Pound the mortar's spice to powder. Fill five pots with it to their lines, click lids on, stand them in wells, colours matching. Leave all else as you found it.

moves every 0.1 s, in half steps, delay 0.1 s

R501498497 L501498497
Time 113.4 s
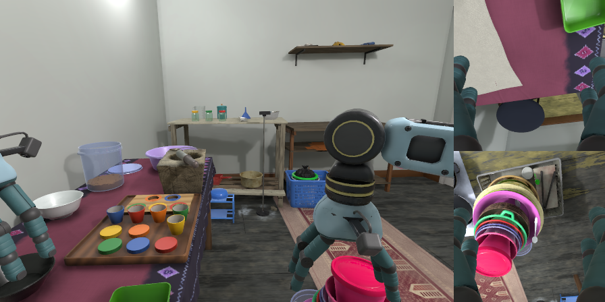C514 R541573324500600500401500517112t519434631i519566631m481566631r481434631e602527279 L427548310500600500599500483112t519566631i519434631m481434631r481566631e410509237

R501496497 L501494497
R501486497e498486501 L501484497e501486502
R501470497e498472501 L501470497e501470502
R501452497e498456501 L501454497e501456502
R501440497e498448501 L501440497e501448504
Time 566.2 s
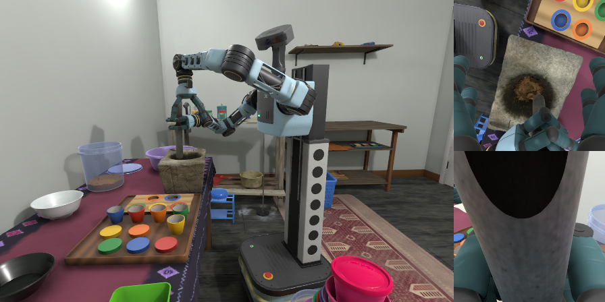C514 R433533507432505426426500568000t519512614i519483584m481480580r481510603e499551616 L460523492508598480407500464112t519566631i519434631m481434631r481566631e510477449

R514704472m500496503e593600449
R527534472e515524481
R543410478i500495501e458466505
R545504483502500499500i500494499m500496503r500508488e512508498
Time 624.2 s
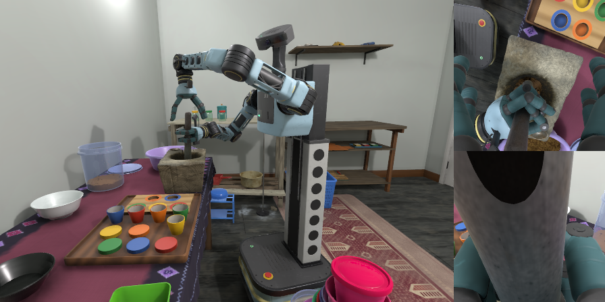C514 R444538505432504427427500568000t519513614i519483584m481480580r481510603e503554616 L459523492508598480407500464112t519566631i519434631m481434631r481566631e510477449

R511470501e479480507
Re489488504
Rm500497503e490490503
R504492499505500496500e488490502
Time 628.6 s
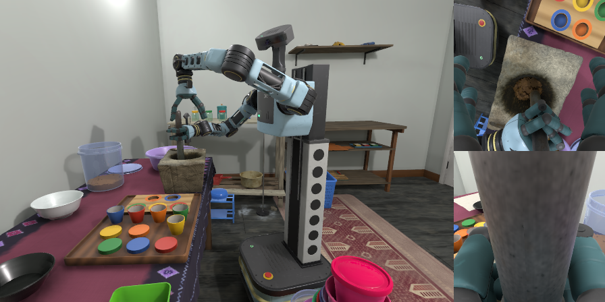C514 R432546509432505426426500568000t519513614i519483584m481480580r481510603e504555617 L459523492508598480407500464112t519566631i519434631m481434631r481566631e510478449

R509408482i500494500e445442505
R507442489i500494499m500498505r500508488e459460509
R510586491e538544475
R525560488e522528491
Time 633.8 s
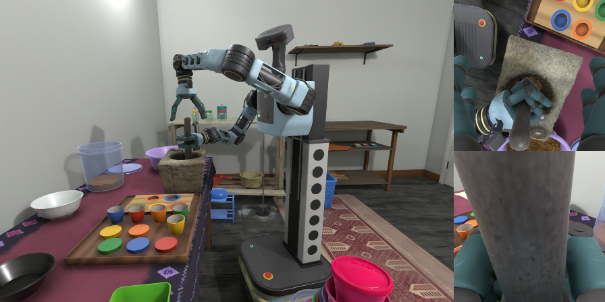C514 R445556505432505427426500568000t519513614i519483584m481480580r481511603e514563614 L460522492507598480407500464112t519566631i519434631m481434631r481566631e510477449

R510564505m500497503e539520496
R512582505e539522502
R510426505e451460516
R508422504m500496503e446460522
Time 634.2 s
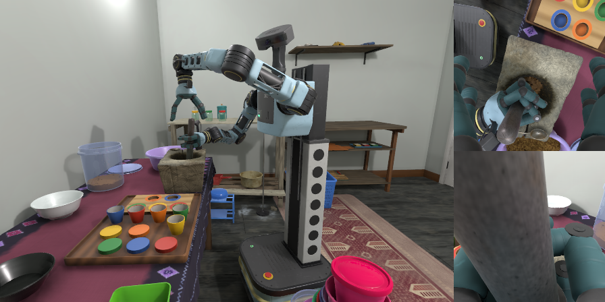C514 R446555506432505427426499568000t519513614i519483584m481480580r481511603e514562615 L460522492507598480407500464112t519566631i519434631m481434631r481566631e510478449

R503568501e537522490
R507582502e537522498
R509424503e452460515
R511424507e449456523
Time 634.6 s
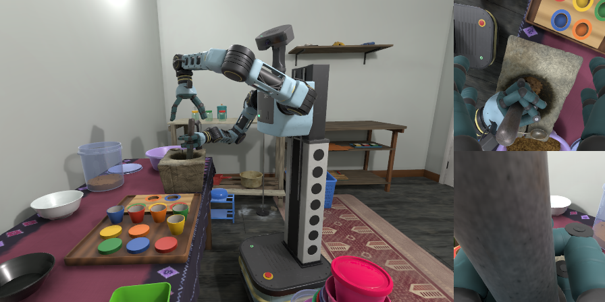C514 R446555506432505427427499568000t519513614i519483584m481480580r481510603e514562616 L460522492507598480407500464112t519566631i519434631m481434631r481566631e510477449

R506568504e538522494
R508584512e540520506
R509424520e455450531
R507418529t500515487e451442545
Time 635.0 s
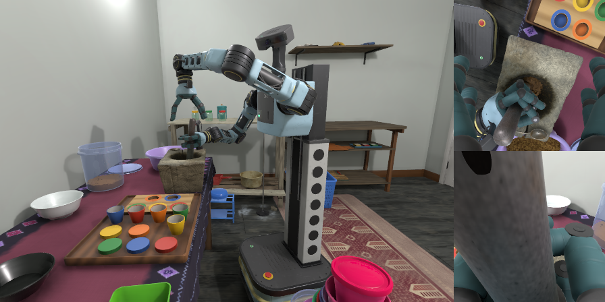C514 R446555508432505427426499568000t519513614i519483584m481480580r481510603e514561618 L460523492507598481407500464112t519566631i519434631m481434631r481566631e510478449

R503562528501500497500t500514488e544512513
R508600525t500512489e556522511
R507444515e465458528
R509402510t500512490m500497504r500508488e433436534
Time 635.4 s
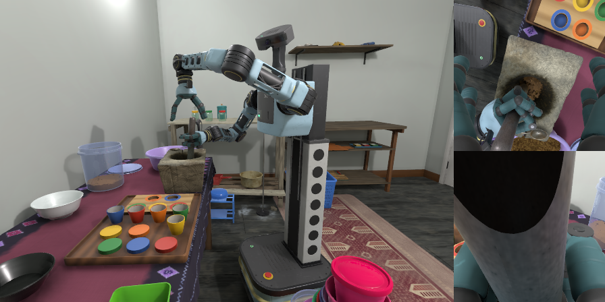C514 R446555511432504426426500568000t519513614i519483584m481479581r481510604e516560621 L460522492507598481407500464112t519566631i519434631m481434631r481566631e510477449

R502534506e511504503
R504616507e553536489
R494492513m500498505e484476516
R491344518505500496500e403400544
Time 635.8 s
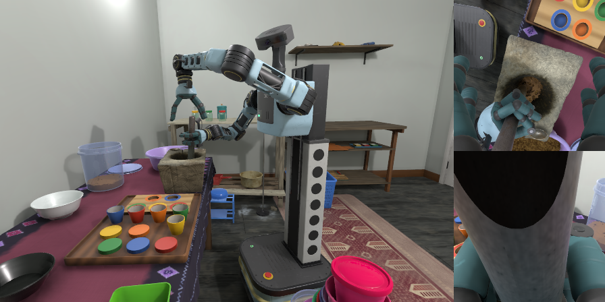C514 R446555512432503426426500568000t519513614i519483584m481479581r481510604e517560621 L460522492507598480407500464112t519566631i519434631m481434631r481566631e510477449

R489330518m500498505r500508488e396392544
R502382512507498496500m500499506r500508488e431420528
Re471462514
Re487482504
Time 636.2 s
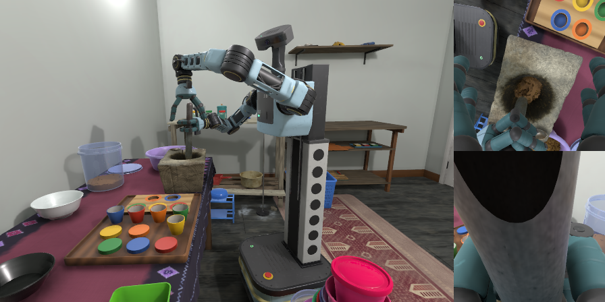C514 R444534515432505426426500568000t519513614i519483584m481479581r481510604e505547627 L459523492508598480407500464112t519566631i519434631m481434631r481566631e510477449

Re490488503
Re490490501
Rm500499507e490490503
Re490490503
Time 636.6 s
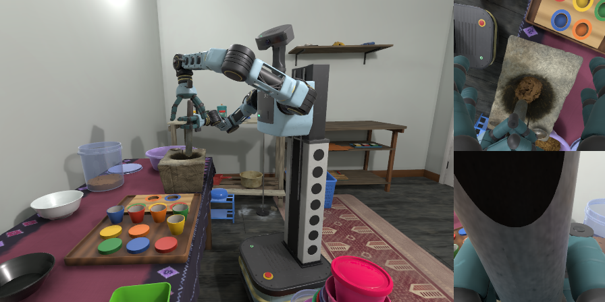C514 R444533515433505426426500567000t519513614i519483584m481480581r481510604e505547627 L459523492508598480407500464112t519566631i519434631m481434631r481566631e510477449

R502514499m500500507e501500502
R489624504503502497500e553554487
R477730507e607606459
R475638506505500496500r500508488e545550483
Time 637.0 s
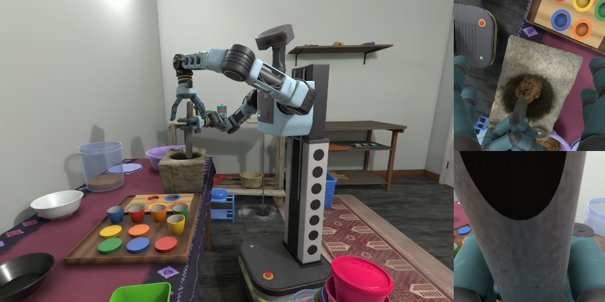C514 R442542515432504427427500568000t519513614i519483584m481480581r481510603e512555624 L460522492507598480407500464112t519566631i519434631m481434631r481566631e510477449

R477442501m500499506e440442515
R479382499i500495501e409418525
R475480495i500494499e466480498
R480634492i500495501m500498505r500508488e549566455
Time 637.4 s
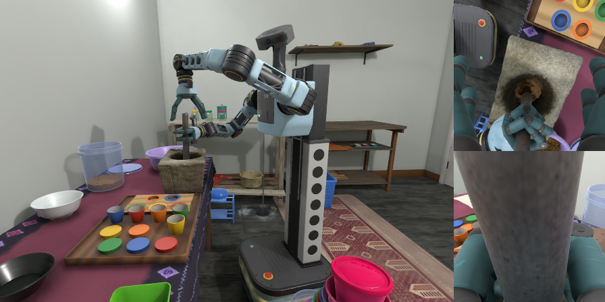C514 R437543516432504427426500568000t519513614i519483584m481480580r481511603e507551624 L459523492508598480407500464112t519566631i519434631m481434631r481566631e510478449

R483634487e551574450
R487466479i500496501m500497504e463486484
R491370473i500494499e411432505
R487482466e465494476
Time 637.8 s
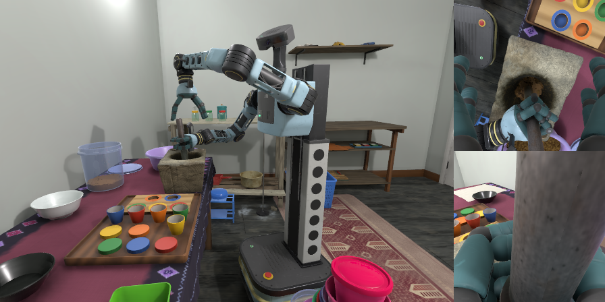C514 R434553513432505426426500568000t519513614i519483584m481480580r481511603e508556619 L460522492507598480407500464112t519566631i519434631m481434631r481566631e510478449

R496600461e525550448
R509514462m500497503e486512469
R524398463e437456493
R526488464r500508488e488502481
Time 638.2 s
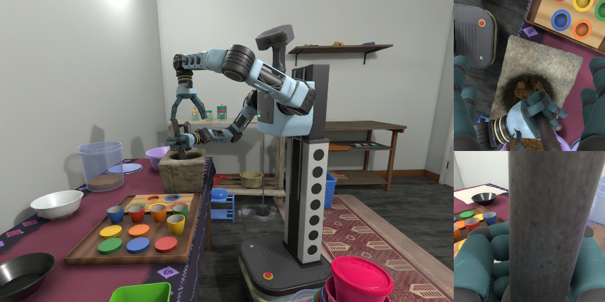C514 R432553507432506427426500568000t519513614i519483584m481480580r481511603e505558614 L460522492507598480407500464112t519566631i519434631m481434631r481566631e510477449

R533600466m500496503e549550463
R537514478503500497500i500494500m500496502e508514487
R547396489i500494499e456460512
R543486497e509500510
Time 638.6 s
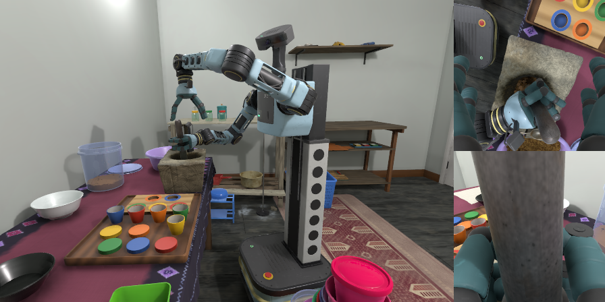C514 R437553502432506427427500568000t519513614i519483584m481480580r481511603e506560611 L460522492507598480407500464112t519566631i519434631m481434631r481566631e510477449

R547600502e570542496
R542512514i500494501e519504521
R541394523i500495501e457450541
R531476530i500496501e506482538
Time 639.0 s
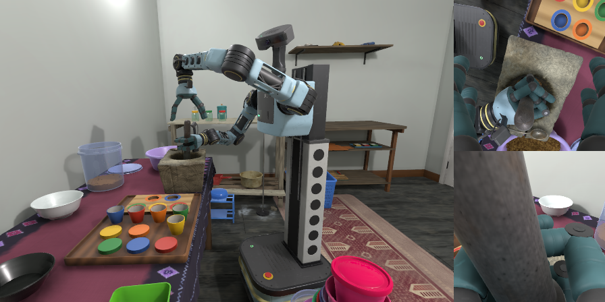C514 R443553503432505427427500568000t519513614i519483584m481480580r481511603e510561614 L460522492507598481407500464112t519566631i519434631m481434631r481566631e510478449

R527606531e578528519
R516524537m500496502e523488539
R508386539e444426554
R492460540e481460546
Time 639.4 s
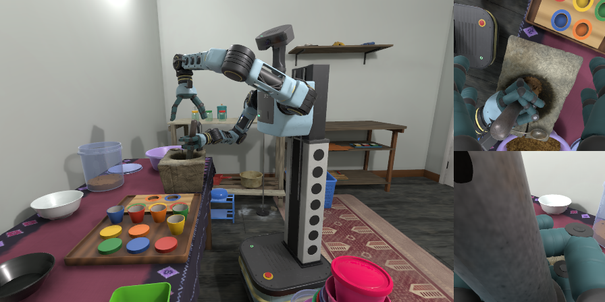C514 R446553509432505427427500568000t519513614i519483584m481480580r481510603e513559619 L460522492507598481407500464112t519566631i519434631m481434631r481566631e510477449

R491600537e559522508
R486562530e525500519
R484396522e431420539
R471424520m500496502r500508488e433434534
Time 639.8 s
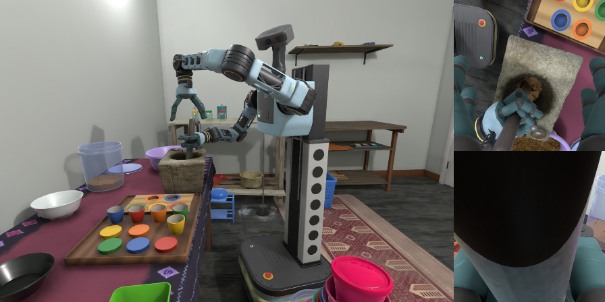C514 R444554514433504426426500568000t519513614i519483584m481479581r481510604e514557623 L460522492507598481407500464112t519566631i519434631m481434631r481566631e510477449

R464576514e520522485
R470600505m500497503r500508488e529538478
R475446493e451466499
R477392486i500494500m500498504e422444506
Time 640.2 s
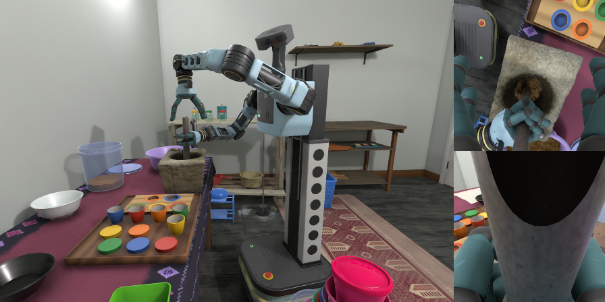C514 R438555516433504426426501568000t519513614i519483584m481479581r481510604e513557622 L460522492507598480407500464112t519566631i519434631m481434631r481566631e510477449

R468524479i500494499m500498505e489518466
R479602473e522550451
R489476466m500498505e462492474
R502400461504500499500m500499506e428454492
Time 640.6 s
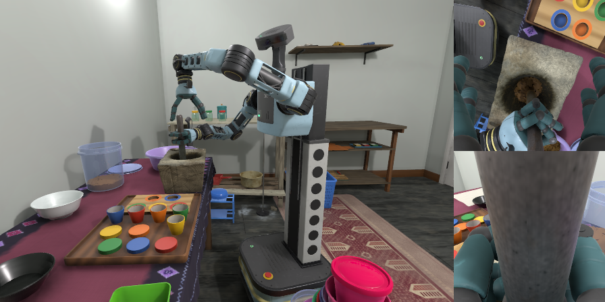C514 R433555512432505426426501568000t519513614i519483584m481479580r481510603e510559617 L460523492508598480407500464112t519566631i519434631m481434631r481566631e510477449

R505520458e491516465
R514598460r500508488e531548454
R524476465e477496480
R534402470e448462500
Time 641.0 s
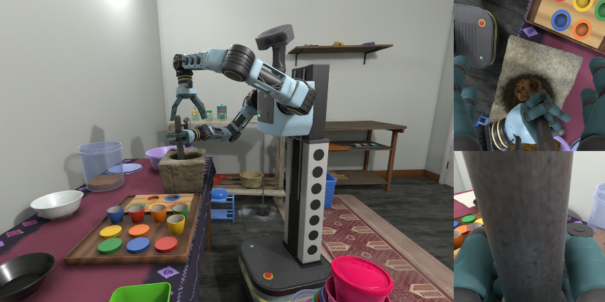C514 R433555506432505427426500568000t519513614i519483584m481480580r481510603e508561612 L460523492507598480407500464112t519566631i519434631m481434631r481566631e510477449

R536520474r500508488e518520484
R543598482m500498505e558548479
R544474494i500495501e496496508
R548402506i500494499e461458527
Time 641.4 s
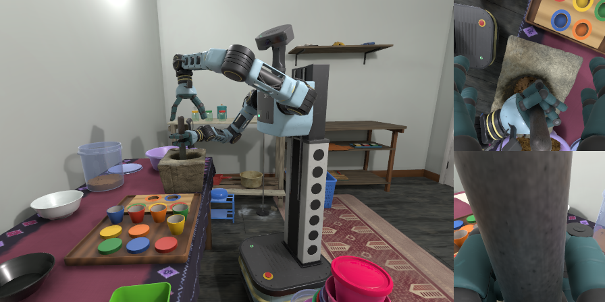C514 R438556502432505427427500568000t519513614i519483584m481480580r481511603e510563610 L460523492507598480407500464112t519566631i519434631m481434631r481566631e510477449

R541522510500500500500e533508517
R543598518m500498504e572532515
R532474528i500495501m500497504e499480536
R528334529504498499500e420420547
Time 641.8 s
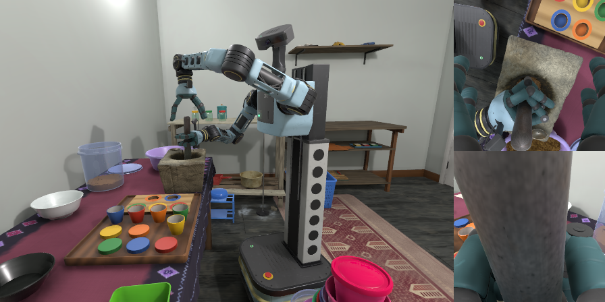C514 R444556504432505427427500568000t519512614i519483584m481480580r481511603e514563614 L460523492508598480407500464112t519566631i519434631m481434631r481566631e510477449

R517326520i500496501e408416540
R516396510e440444522
R511458503e471474509
Rm500497503e484486503
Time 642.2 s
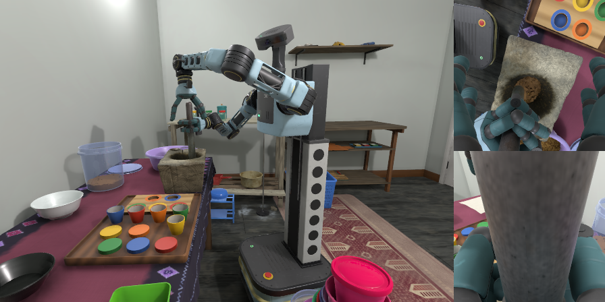C514 R446534507433505426426500568000t519513614i519483584m481480580r481511603e504554618 L459523492508598480407500464112t519566631i519434631m481434631r481566631e510478449

Re489490504
Re490490501
Re490490501
Re489490504
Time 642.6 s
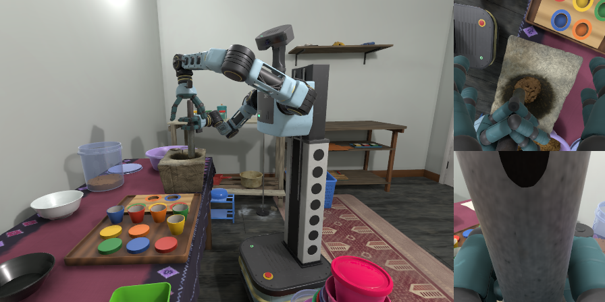C514 R447533507433504426426500567000t519513614i519483584m481480580r481511603e504554618 L460523492508598480407500464112t519566631i519434631m481434631r481566631e510477449

R502554506e524514509
R500678521503502497500e602562505
R506706532m500496503e624568506
R508542531e523492532
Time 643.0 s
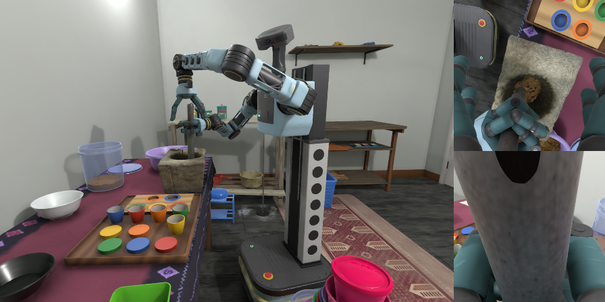C514 R445547509432504427427500568000t519513614i519483584m481480580r481511603e516562618 L460523492507598481407500464112t519566631i519434631m481434631r481566631e510477449

R512398524505498496500e437428546
R501486516505500496500e479472526
R502612512e553530494
R501540510e509500510
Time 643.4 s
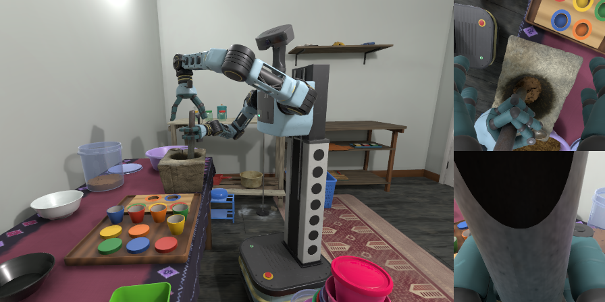C514 R446549513432504427427500568000t519513614i519483584m481479580r481510603e517559622 L460523492508598480407500464112t519566631i519434631m481434631r481566631e510478449

R505390509m500497504r500508488e428430532
R500458513m500498504r500508488e462460527
R501600508e548532487
R494578508m500498505r500508488e527518498
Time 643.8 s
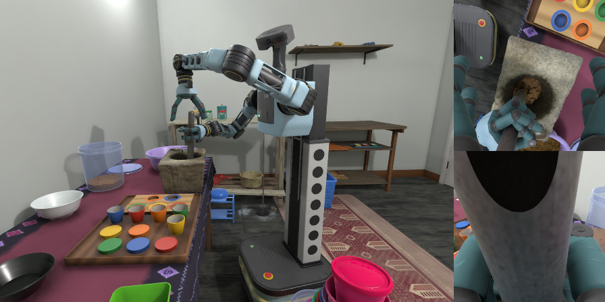C514 R445547514432504427427500568000t519513614i519483584m481479581r481510604e515558623 L459523492508598480407500464112t519566631i519434631m481434631r481566631e510478449

R486408509e433432528
R474410517507500496500m500499506r500508488e424424537
R464554518e505506496
R473612515r500508488e540540481
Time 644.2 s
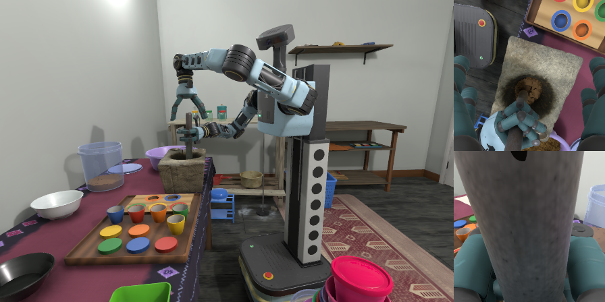C514 R441545516432504426426500568000t519513614i519483584m481479581r481510604e511554625 L459523492508598481407500464112t519566631i519434631m481434631r481566631e510478449

R483474507m500499507e473474509
R496388506i500494500m500500507e432426530
R492498501i500494499e489492504
R500616500e551554469
